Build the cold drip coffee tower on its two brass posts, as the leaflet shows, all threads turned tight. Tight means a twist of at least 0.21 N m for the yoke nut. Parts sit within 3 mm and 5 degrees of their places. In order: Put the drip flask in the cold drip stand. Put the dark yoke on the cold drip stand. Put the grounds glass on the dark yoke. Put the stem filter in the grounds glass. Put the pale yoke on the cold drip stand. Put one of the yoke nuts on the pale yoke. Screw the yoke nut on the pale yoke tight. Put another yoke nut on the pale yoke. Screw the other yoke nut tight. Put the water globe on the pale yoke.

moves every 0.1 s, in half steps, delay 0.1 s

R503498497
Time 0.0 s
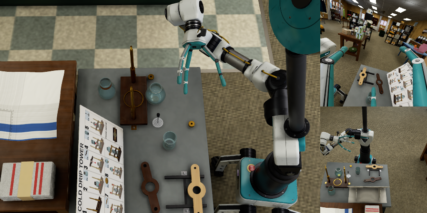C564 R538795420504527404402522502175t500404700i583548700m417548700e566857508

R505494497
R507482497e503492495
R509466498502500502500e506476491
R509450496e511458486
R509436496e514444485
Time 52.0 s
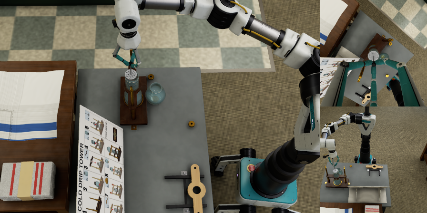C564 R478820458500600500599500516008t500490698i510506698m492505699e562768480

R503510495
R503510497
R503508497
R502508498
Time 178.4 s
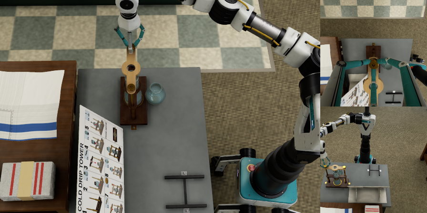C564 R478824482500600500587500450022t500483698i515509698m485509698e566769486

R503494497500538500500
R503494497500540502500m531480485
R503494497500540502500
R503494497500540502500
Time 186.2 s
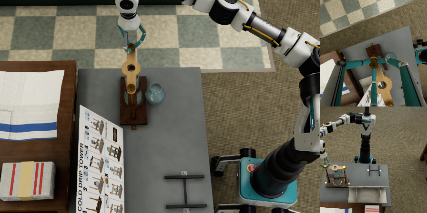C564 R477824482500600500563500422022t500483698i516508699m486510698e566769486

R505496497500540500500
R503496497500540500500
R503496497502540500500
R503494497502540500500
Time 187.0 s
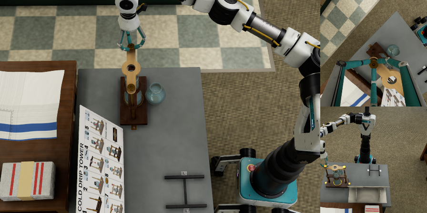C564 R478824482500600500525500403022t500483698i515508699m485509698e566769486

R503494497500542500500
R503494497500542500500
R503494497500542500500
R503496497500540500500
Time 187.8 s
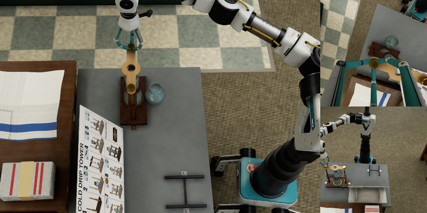C564 R478824482500600500481500402022t500483698i516508699m486509698e565769486

R503494497502540500500
R503496497500540500500
R505496497500540500500
R505496497500540500500
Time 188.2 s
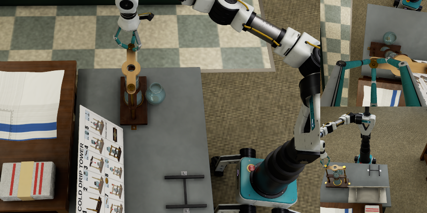C564 R478824482501600500460500408022t500483698i516508699m486509698e565769486

R503494497500540500500
R503494497500540500500
R503494497500540500500
R503494497502540500500
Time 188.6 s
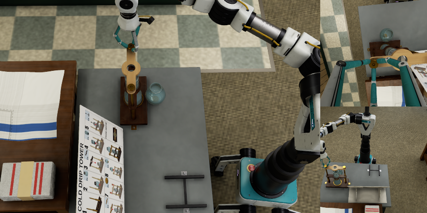C564 R478824482501600500441500419022t500483698i516508699m486509698e565769486

R503494497502542500500t500525491i464482483m532479484
R503494497502542500500
R505496497500540502500
R503496497500540502500
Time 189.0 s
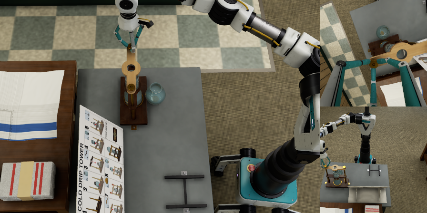C564 R478824482501600500425501434022t500483698i515509699m485508698e565770486

R502496498500540500500
R502494498500540500500
R503494497500540500500i466480482m533480483
R503494497500540500500
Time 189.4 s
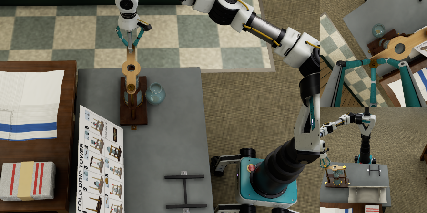C564 R478824482500600500412500452022t500482698i515508699m485508698e565770486

R503496497500542500500
R503494497500542500500
R505494497502538500500
R505494497502528500500
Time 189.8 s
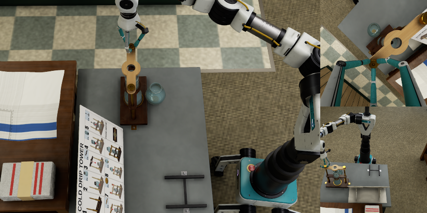C564 R478824482500600500404500472022t500482698i515508699m485508698e565770486

hold
hold
hold
hold
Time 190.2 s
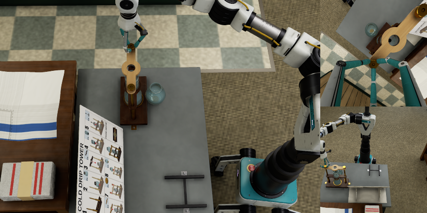C564 R478824482500600500402500479022t500483698i515508699m485508698e566770486

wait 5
R504492499500450500500t500513496i482490493m517490493
R504492499500402500500t500499500i500500501m500500501
R504492499500360500500i501500500m500501500
R505494497500344500500t500499500i501500500m499501500
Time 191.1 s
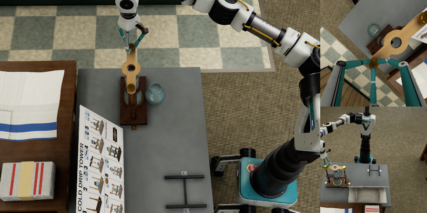C564 R478824482500600500408500461024t500482698i516509700m484508699e566770486

R505496497500336500500t500499500i501499499m499501499
R503498497500334500500t500498500i501500499m499501499
R503498497500334500500t500497500i502501500m498502500
R503498497500334500500t500499500i502501500m499501500
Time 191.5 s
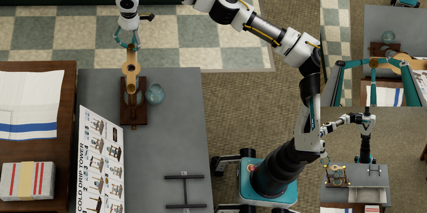C564 R478823482500600500480500402029t500479699i518510699m481510699e566769486

R503498497500334500500t500499500i502501500m498501500
R503498497500334500500t500498500i502501500m498501500
R505496497500334500500t500498501
R505496497500334500500t500498501i501501500m499501501
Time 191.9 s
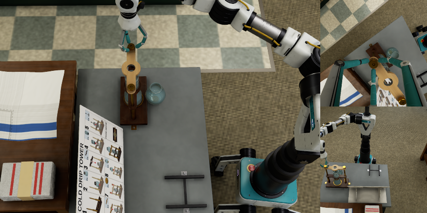C564 R478824482500600500564500423034t500477699i521512699m479511699e566769486

R505496497500334500500
R502498498500334502500
R502498498500336502500
R502498498500336502500
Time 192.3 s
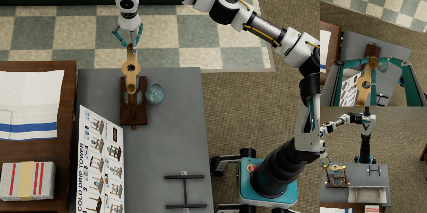C564 R478823482500600500600500501037t500475700i521512699m478512700e566769487

R505496497500334500500
R505496497500334500500
R505496497500334500500
R503496497500334500500
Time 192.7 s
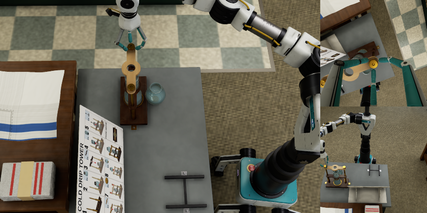C564 R478823482500600500562500578037t500475700i521512699m478512700e566769487

R502498498500334500500
R503496497500334500500
R503498497500334500500
R503496497500334500500
